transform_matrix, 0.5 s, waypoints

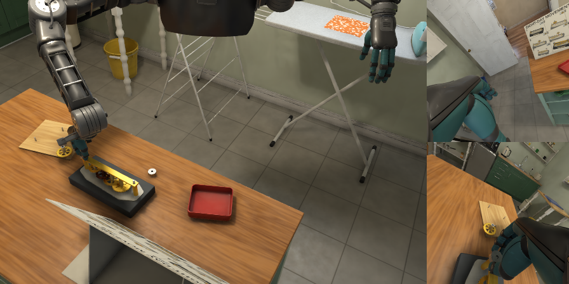R 504 -356 102, 1 0 -100, -77 -63 -1, 18, tips 16 31 124, 24 63 125, 5 63 125, -10 43 56. L 382 467 378, 0 0 -100, -100 0 0, 96, tips 15 12 123, 21 -106 124, 4 -106 125, -13 -107 122. Base. Camera 1291 45 906, -73 0 -68, -3 100 3
right matrix: 0.634 -0.773 0.009 0.504 -0.774 -0.634 0.001 -0.356 0.004 -0.008 -1.000 0.102; gripper: 0.018; thumb: 0.016 0.031 0.124; index: 0.024 0.063 0.125; middle: 0.005 0.063 0.125; ring: -0.010 0.043 0.056
left matrix: 0.000 -1.000 0.000 0.382 -1.000 0.000 0.001 0.467 -0.001 0.000 -1.000 0.378; gripper: 0.096; thumb: 0.015 0.012 0.123; index: 0.021 -0.106 0.124; middle: 0.004 -0.106 0.125; ring: -0.013 -0.107 0.122
base: 0.000 0.000 0.000

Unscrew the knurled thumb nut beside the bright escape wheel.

right matrix: 0.950 0.313 0.000 0.502 0.313 -0.950 0.006 -0.357 0.002 -0.006 -1.000 0.102; gripper: 0.003; thumb: 0.016 0.048 0.119; index: 0.023 0.055 0.122; middle: 0.006 0.056 0.122; ring: -0.010 0.042 0.056
left matrix: 0.000 -1.000 0.000 0.381 -1.000 0.000 0.001 0.467 -0.001 0.000 -1.000 0.377
base: 0.000 -0.001 0.000
